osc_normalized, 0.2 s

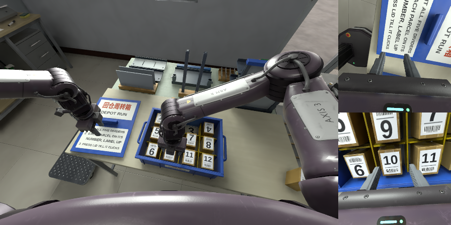R 348 -11 909, 0 0 -100, -22 -98 0, 64. L 433 325 962, 0 0 -100, 100 0 0, 40. Base. Head 0 54. Camera 130 3 1515, 58 0 -81, 0 -100 0

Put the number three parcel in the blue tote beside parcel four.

[-0.042, -0.226, 0.104, 0.001, -0.002, -0.057, -0.30, 0.000, 0.000, 0.000, 0.000, 0.000, 0.000, 0.28, 0.000, 0.000, 0.000, 0.000, 0.000]
